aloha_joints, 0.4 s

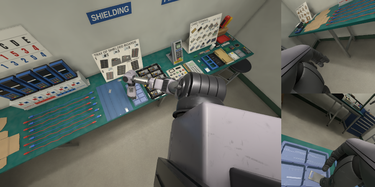R joints 0 30 81 65 -96 -111, 316 -391 34, -1 0 -100, -27 96 0, 4, tips 15 33 125, 22 60 125, 5 43 74, -11 40 66, -27 38 60. L joints -43 43 134 9 -52 37, 299 360 194, 0 0 -100, -100 0 0, 96, tips 15 12 123, 26 -105 124, 5 -106 125, -16 -106 122, -40 -102 103. Torso joints 614. Base. Head -76 66. Camera 174 -58 900, 10 -40 -91, -97 -24 0
[-0.747, 0.744, 2.345, 0.153, -0.912, 0.643, 1.00, 0.015, 0.012, 0.123, 0.026, -0.105, 0.124, 0.005, -0.106, 0.125, -0.016, -0.106, 0.122, -0.040, -0.102, 0.103, 0.000, 0.524, 1.405, 1.129, -1.670, -1.934, 0.04, 0.015, 0.033, 0.125, 0.022, 0.060, 0.125, 0.005, 0.043, 0.074, -0.011, 0.040, 0.066, -0.027, 0.038, 0.060, 0.614, 0.000, 0.000, 0.000, -1.326, 1.148]

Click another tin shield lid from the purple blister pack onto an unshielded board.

[-0.748, 0.746, 2.345, 0.152, -0.911, 0.645, 1.00, 0.015, 0.012, 0.123, 0.026, -0.105, 0.124, 0.005, -0.106, 0.125, -0.016, -0.106, 0.122, -0.040, -0.102, 0.103, 0.015, 0.499, 1.325, 1.100, -1.637, -1.992, 0.04, 0.015, 0.032, 0.125, 0.021, 0.060, 0.126, 0.005, 0.043, 0.074, -0.012, 0.040, 0.065, -0.027, 0.038, 0.060, 0.614, 0.000, 0.000, 0.000, -1.325, 1.148]
